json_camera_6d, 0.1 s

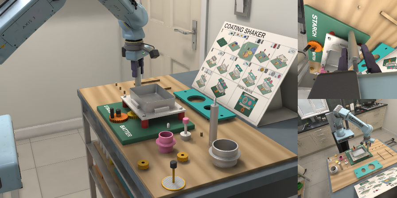R -47 -90 1200, 3 92 38, 49 -35 80, 32. Camera 1367, -2 -93 -38
{"arm": {"position": [-0.047, -0.090, 1.200], "rotation": [-0.870, -0.166, 0.464, 0.492, -0.345, 0.799], "gripper": 0.032}}

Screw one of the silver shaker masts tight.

{"arm": {"position": [-0.041, -0.090, 1.199], "rotation": [-0.997, -0.002, 0.071, 0.066, -0.385, 0.921], "gripper": 0.032}}
